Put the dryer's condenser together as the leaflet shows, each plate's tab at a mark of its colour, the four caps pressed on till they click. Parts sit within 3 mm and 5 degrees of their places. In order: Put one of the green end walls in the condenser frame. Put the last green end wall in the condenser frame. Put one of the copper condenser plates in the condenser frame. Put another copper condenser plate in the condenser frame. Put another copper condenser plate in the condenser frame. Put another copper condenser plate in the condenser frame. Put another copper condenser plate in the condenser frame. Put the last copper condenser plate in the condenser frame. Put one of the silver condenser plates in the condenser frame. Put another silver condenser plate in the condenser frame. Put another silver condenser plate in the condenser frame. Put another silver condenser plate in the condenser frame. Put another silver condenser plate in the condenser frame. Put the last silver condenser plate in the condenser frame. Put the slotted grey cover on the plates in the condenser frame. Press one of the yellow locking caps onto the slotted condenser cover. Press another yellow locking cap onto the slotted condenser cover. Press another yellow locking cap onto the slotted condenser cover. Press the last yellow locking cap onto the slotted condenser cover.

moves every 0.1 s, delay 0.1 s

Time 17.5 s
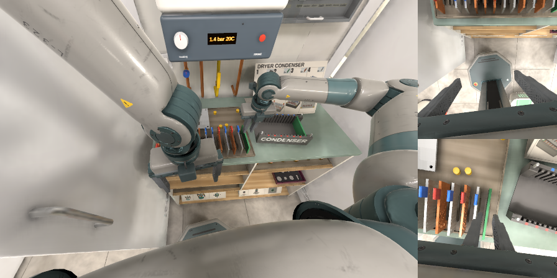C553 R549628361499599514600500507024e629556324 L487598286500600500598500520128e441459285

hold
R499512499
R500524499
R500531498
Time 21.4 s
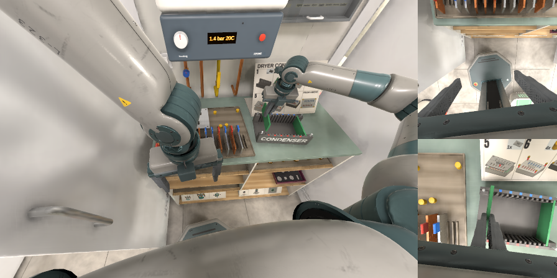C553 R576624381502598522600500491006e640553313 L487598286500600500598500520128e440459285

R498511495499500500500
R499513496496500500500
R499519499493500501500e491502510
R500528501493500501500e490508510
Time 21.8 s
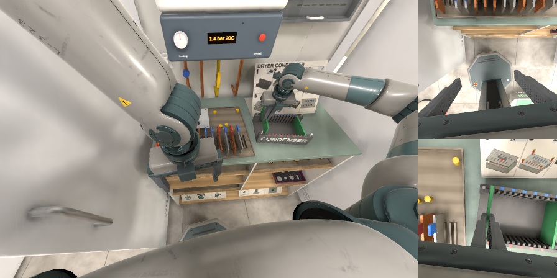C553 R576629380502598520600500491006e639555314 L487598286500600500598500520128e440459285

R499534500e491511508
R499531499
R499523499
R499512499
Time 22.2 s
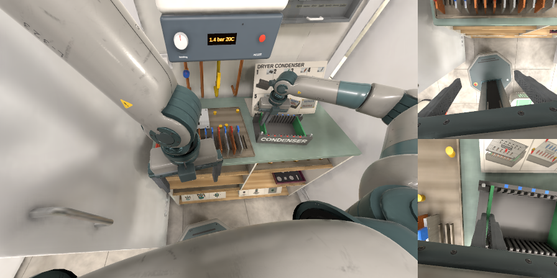C553 R576640381501599514600500491006e637559315 L487599286500600500598500520128e441459285

hold
hold
R499500499
hold
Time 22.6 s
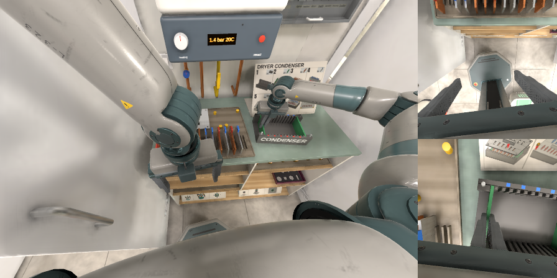C553 R576642381501599514600500491006e637559315 L487599286500600500598500520128e442459285

hold
R499499499
hold
hold
hold
R499499499500500500518
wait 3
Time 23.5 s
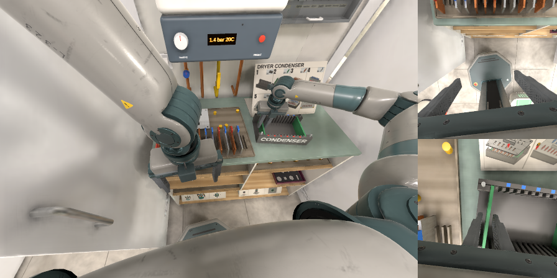C553 R576642381501599514600500491024e637559315 L487599286500600500598500520128e442459285

R500492499
R500476499
R498460499
R493450497
R482453495499499499500
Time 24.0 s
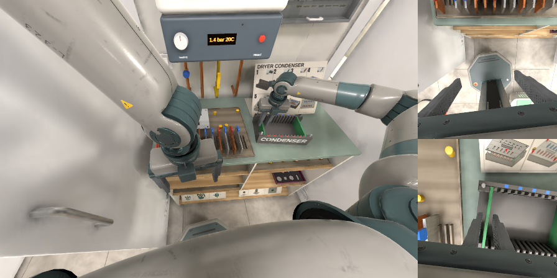C553 R575637381501599514600500491024e637557315 L487599286500600500598500520128e441459285

R460466490498497499500
R440481486496495500500
R427492483495494500500e457501540
R422497481494494500500e451502542
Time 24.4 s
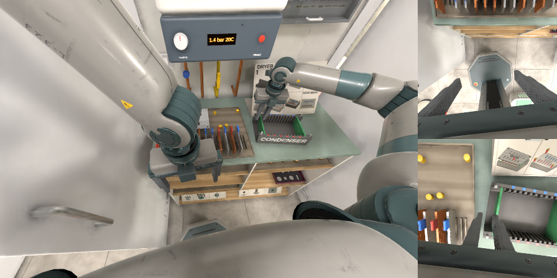C553 R562624378501599512600500495024e629555324 L487599286500600500598500520128e441459285

R420499480494493500500
R420499480494493500500
R421499480494493500500
R426503481495494500500
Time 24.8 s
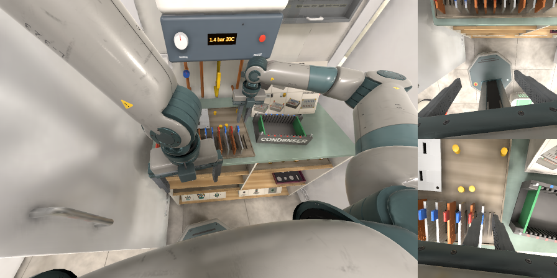C553 R536624373500600505600500502024e611556338 L487598286500600500598500520128e442459285

R436511483496496500500
R451515487
R471512492
hold
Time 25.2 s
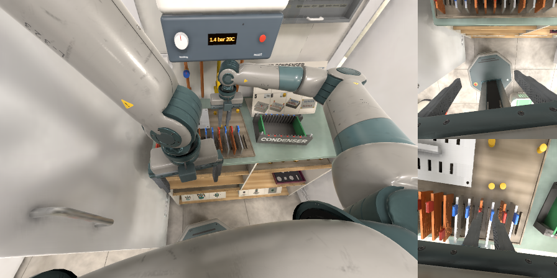C553 R516627368501600500600499507024e596559345 L487598286500600500598500520128e442459285

R496502498
hold
hold
R498508499
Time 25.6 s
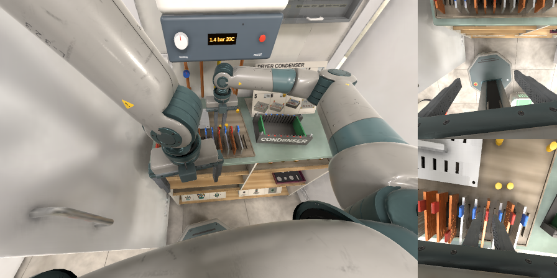C553 R514629368500600500600500507024e595560345 L487598286500600500598500520128e442459285

R498516499
R499521498
R500518498
R500512498
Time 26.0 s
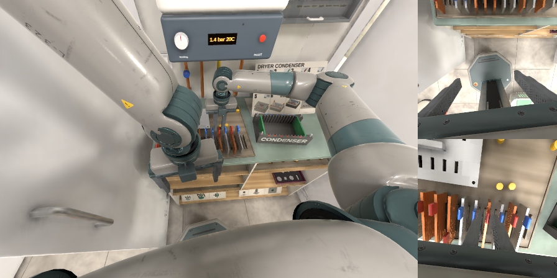C553 R514634368500600500600500507024e595563345 L487598286500600500598500520128e442459285

hold
hold
hold
R499499499500499500476
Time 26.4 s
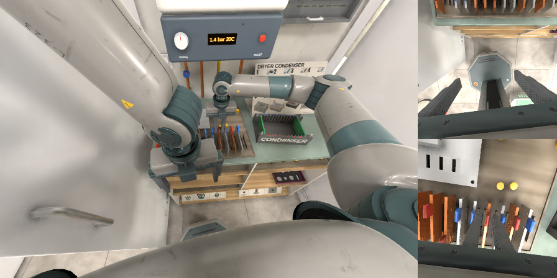C553 R514636368500600500600500507024e595564344 L487598286500600500598500520128e442459285

hold
hold
R499499499500500500500
hold
hold
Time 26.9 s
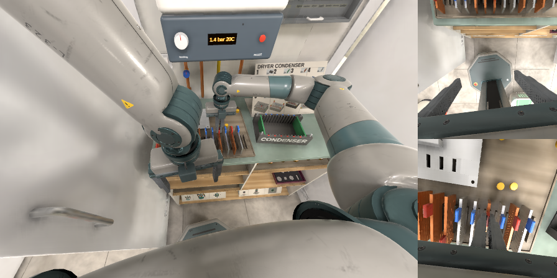C553 R514636368500600500600500507006e595564344 L487598286500600500598500520128e442459285

R499483499
R500466499
R500445499e500469504
R502433498500501500500
R515433501500507500500
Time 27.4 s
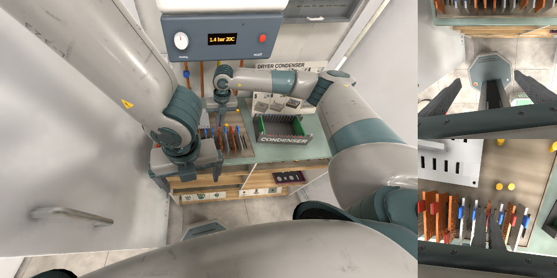C553 R514625368500600501600500507006e596556345 L487599285500600500598500520128e442459285

R532442504500515500500
R552462506500527499500
R564479506500537500500
R569491505500545499500
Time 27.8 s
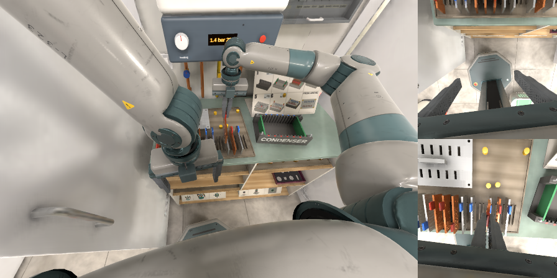C553 R526608369500600501599500488006e608548340 L487599286500600500598500520128e443459285

R568496503501548499500
R564498500501548499500
R561498498501548499500e543497468
R558498496501548499500e538497469
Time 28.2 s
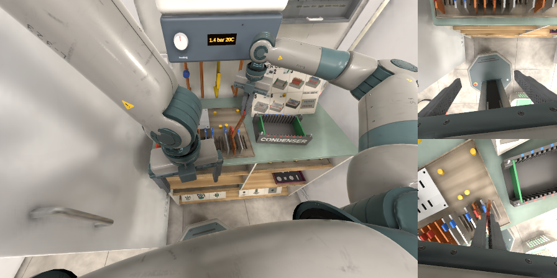C553 R548607370501600502579500438006e624548329 L487599286500600500598500520128e442459285

R556498494500549498500e536496469
R553499493500549498500
R550498492500549498500
R547498492500549498500
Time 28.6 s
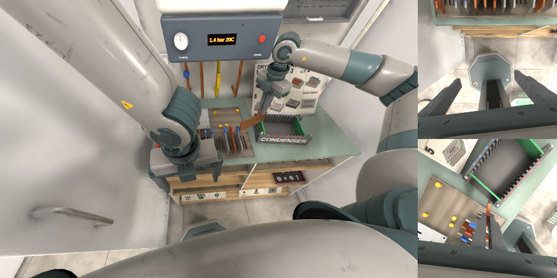C553 R564607369503600501540500408006e632547321 L487599286500600500598500520128e442459285

R544498492500548498500
R542498492500548499500
R540498492500548499500
R539498493500549498500
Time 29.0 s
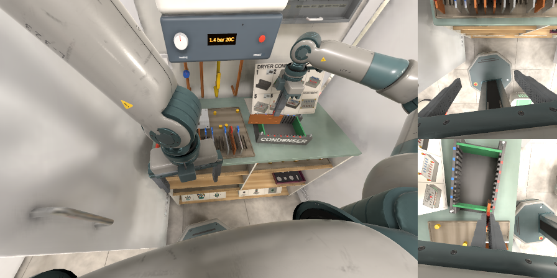C553 R581606366504600499479499402006e642547310 L487599286500600500598500520128e442459285

R538498494500549498500
R537498496499549498500
R536498497499548499500e513497482
R536498499499548499500e512497482
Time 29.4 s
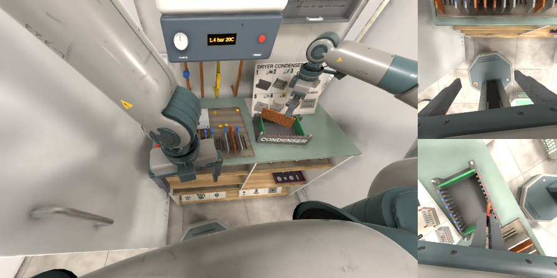C553 R592606365504600496435500424006e646547304 L487599286500600500598500520128e441459285

R537498501500548499500e510497483
R540499504500549499500
R542501506499547499500
R541509507499538499500
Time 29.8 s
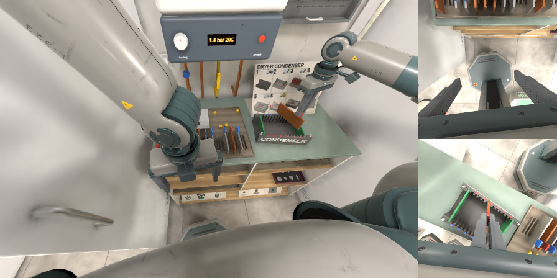C553 R607606365501600493403499477006e650546297 L487599286500600500598500520128e442459285

R537517507500527499500
R525516504500516499500
R513509502
hold
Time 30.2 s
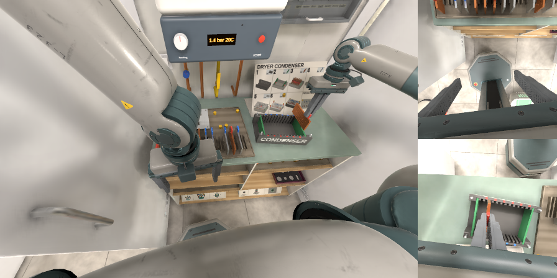C553 R618611367499600491400500508006e651547294 L487599286500600500598500520128e441459285

hold
hold
hold
R499509499
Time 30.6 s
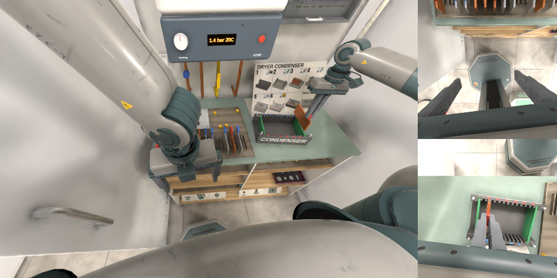C553 R619612368499600492400500509006e651547294 L487599286500600500598500520128e442459285

R499518498
R499524498501500500500
R499522499
R499516501
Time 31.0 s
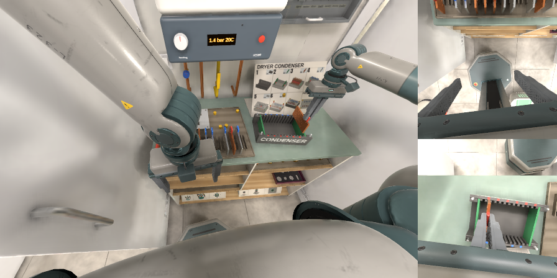C553 R618617367499600492400500509006e651548294 L487599286500600500598500520128e442459285

R499511503502500500500
R499515500505500500500
R499522496508500499500
R499530494508500499500
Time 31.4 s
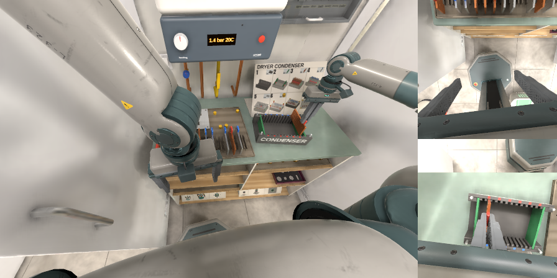C553 R618623368500600495400500509006e652550292 L487599286500600500598500520128e442459285

R499534495
R499531497
R499523498
R499513498
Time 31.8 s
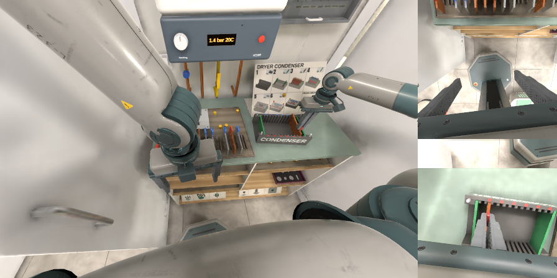C553 R618633367500600501400500509006e653551291 L487599286500600500598500520128e441459285

hold
hold
hold
hold
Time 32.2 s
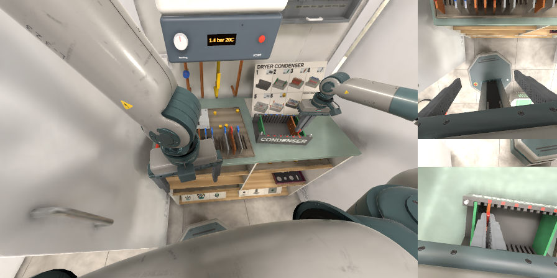C553 R618636367500600501400500509006e653552291 L487599286500600500598500520128e441459285

R499499498499500500518
hold
hold
hold
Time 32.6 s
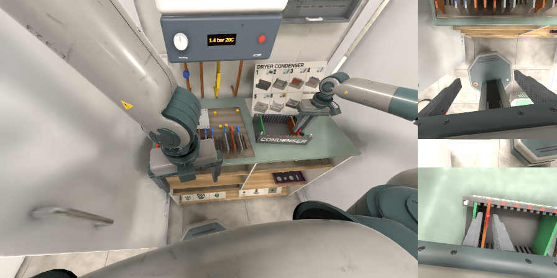C553 R618637367500600500400500509024e653552291 L487599286500600500598500520128e442459285

R499496499
R499481499
R494465500501500500500
R476461500502499500500
R454468499503498500500e494494514
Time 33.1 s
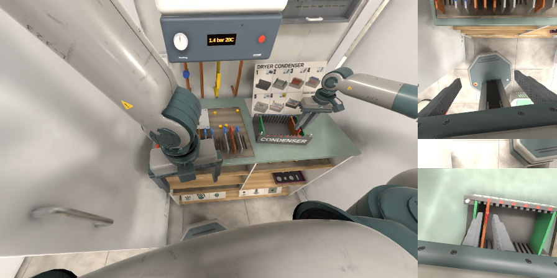C553 R616629367500600501400500508024e653551291 L487599286500600500598500520128e441459285

R434481499505497500500
R424490500506496500500
R419496500507496500500
R417497499508495500500
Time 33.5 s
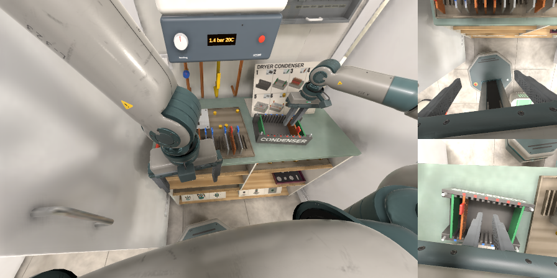C553 R597624368501600506400500505024e650550296 L487599286500600500598500520128e442459285

R416498499509495501500e472507541
R416498499509495501500e467507544
R416498500509495501500e461508547
R416497500508495501500e455508549
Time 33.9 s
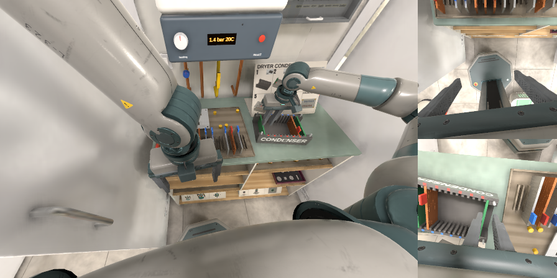C553 R566624369500598517400500499024e639553314 L487599286500600500598500520128e441459285

R417498499508495501500e449510549
R419500499507496501500e447510547
R429508498506497501500
R443514498504498501500
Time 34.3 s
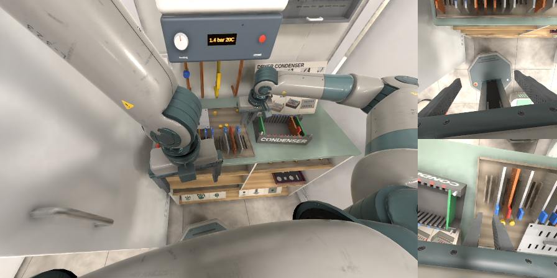C553 R540624370499597525400500494024e622556330 L487599286500600500598500520128e442459285

R464513498
R481508499
R493502499
hold
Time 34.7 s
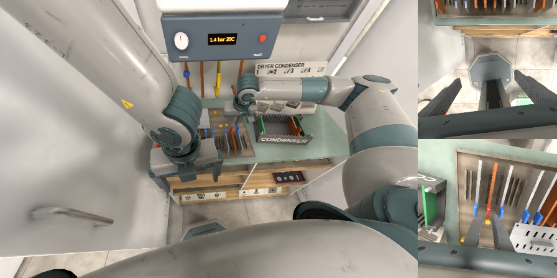C553 R531628370498596527400500493024e615559335 L487598286500600500598500520128e442459285

hold
hold
R499508499
R500517499501500500500
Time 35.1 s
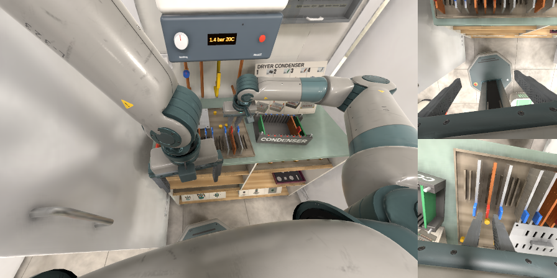C553 R531628370498596527400500493024e615560335 L487598286500600500598500520128e442459285

R500521499
R500519499
R499512499
hold
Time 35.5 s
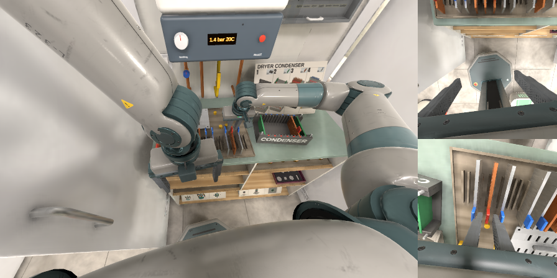C553 R531635370498596527400500493024e615563334 L487598286500600500598500520128e442459285

hold
hold
R500499498500500499476
hold
hold
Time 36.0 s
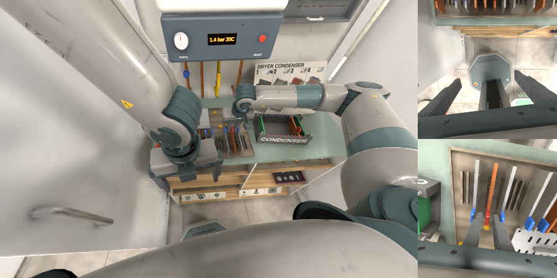C553 R531635370498596527400500493006e615564334 L487598286500600500598500520128e442459285

R499499499
hold
hold
R499483499
R499466499e503481502
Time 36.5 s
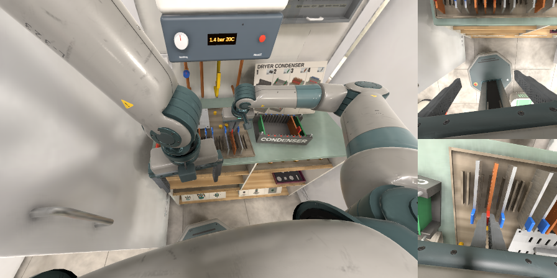C553 R531635370499596527400501493006e614563334 L487598286500600500598500520128e442459285

R499445499e501470504
R501434499500499500500e502464503
R508433501500494500500
R517442503500487500500
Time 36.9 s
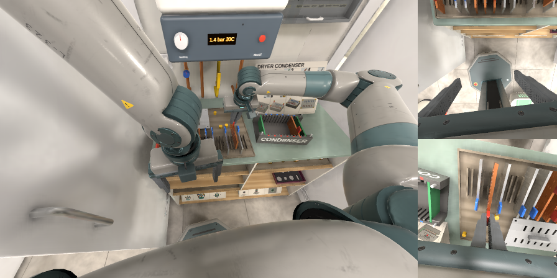C553 R532615370498596528400500491006e616552335 L487598286500600500598500520128e442459285

R525461504500475500500
R530479504501464500500
R530491502501456501500
R529496500502453501500e541500463
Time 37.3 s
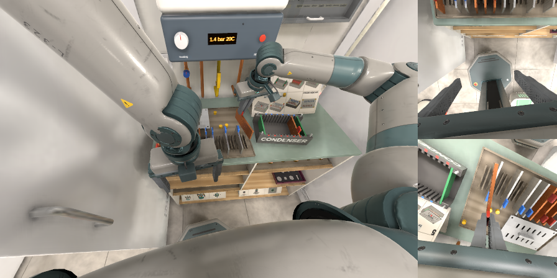C553 R541606371488596525410500457006e628548326 L487598286500600500598500520128e441459285

R528497498502452501500e536499465
R528497496501452501500e530498469
R529498495501452501500
R530498493500451502500
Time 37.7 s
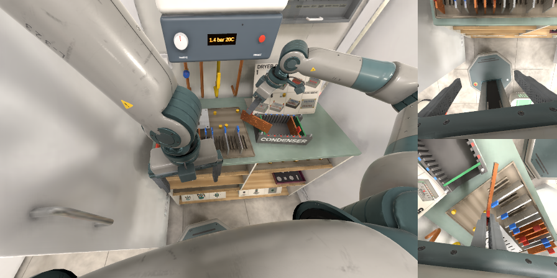C553 R550606371475595516445500417006e638548315 L487598286500600500598500520128e441459285

R531498492500451502500
R533498491500451502500
R535498491501451501500
R537498491501451501500
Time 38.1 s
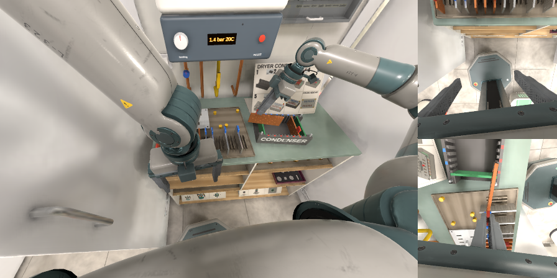C553 R560605369468595502491499400006e642548310 L487598286500600500598500520128e441459285

R540498492500451501500
R542498493500451501500e498498503
R545498494499451501500
R548498495499451500500
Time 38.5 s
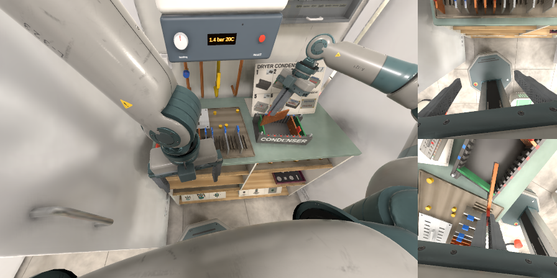C553 R575605366471594483551500414006e643549308 L487599286500600500598500520128e441459285

R550498497499451500500
R553498500499451500500
R557499502499451500500
R559501504499453500500
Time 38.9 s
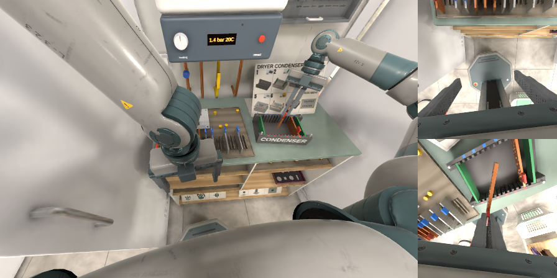C553 R592605366483594469589501454006e641549310 L487599286500600500598500520128e442459285

R556509506499461499500
R548517506500471499500
R532516504500483499500
hold
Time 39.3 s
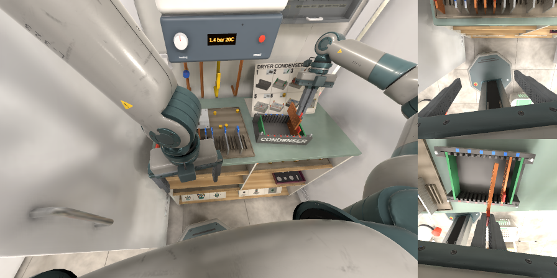C553 R609610367495593464599501489006e641550311 L487599286500600500598500520128e441459285

hold
hold
hold
hold
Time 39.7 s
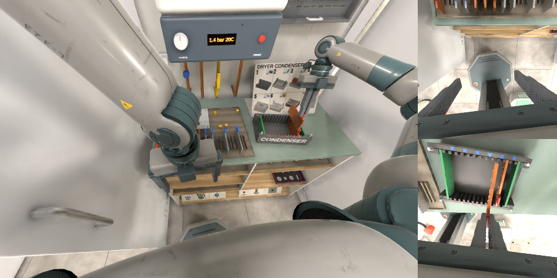C553 R610611367497593464600500491006e641551311 L487599286500600500598500520128e441459285

R500509500501499499500
R500519500502499499500
R499524500e499505501
R499522500
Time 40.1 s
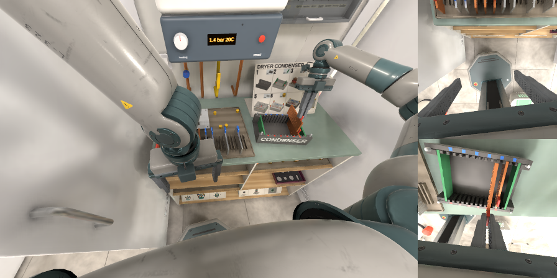C553 R611616368498594465600499492006e641552311 L487599286500600500598500520128e441459285

R499516501
R499512502502500500500
R499515500505500500500
R499522496509500499500
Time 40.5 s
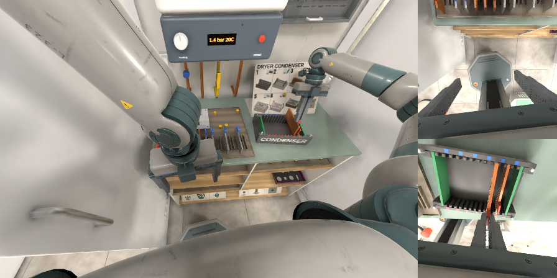C553 R611621368498594466600500492006e641553311 L487599286500600500598500520128e442459285

R499530496
R500535497
R500531498
R499524499
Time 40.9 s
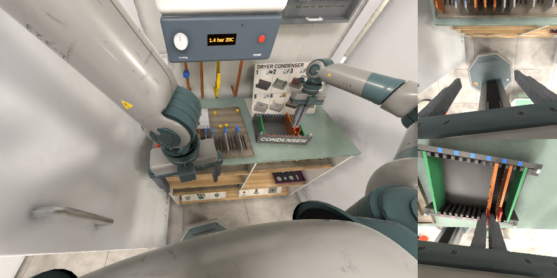C553 R611632368499596473600499492006e643556308 L487599286500600500598500520128e441459285

R499513499501500500500
hold
hold
hold
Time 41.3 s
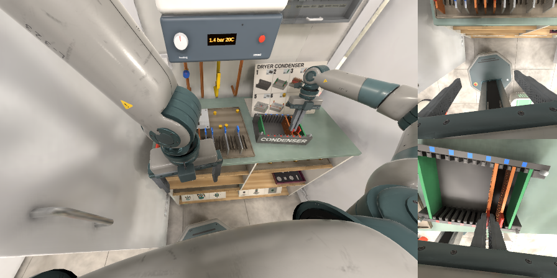C553 R611636367498596473600499492006e643557308 L487599286500600500598500520128e441459285

hold
R499499499500500500518
hold
hold
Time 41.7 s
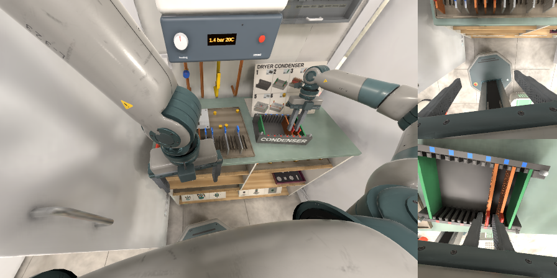C553 R611636368498596473600500492024e643557308 L487599286500600500598500520128e441459285

hold
R499496498
R498479499
R493463499501500500500
